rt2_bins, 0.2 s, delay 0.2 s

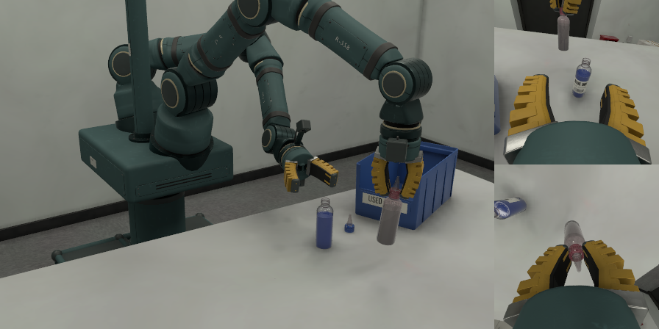R 166 -772 171, 0 1 -100, 62 -79 -1, 17. L 167 -538 104, -22 -96 -17, -98 22 0, 63. Camera -582 -1469 584, 50 80 -35, 85 -53 -1

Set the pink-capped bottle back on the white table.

0 125 107 115 127 129 146 219 120 120 129 128 128 131 73
